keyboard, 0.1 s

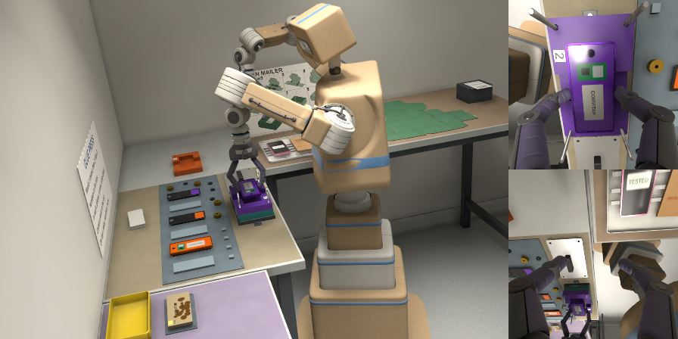R -84 626 2000, 2 97 -24, 100 0 7, 68, tips 0 -43 146, 0 42 147. L -111 729 1598, 2 99 -12, -99 0 -17, 54, tips 0 35 146, 0 -35 147. Base. Camera 810, -5 39 92, 99 12 0

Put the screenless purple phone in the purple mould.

L> f2 x15
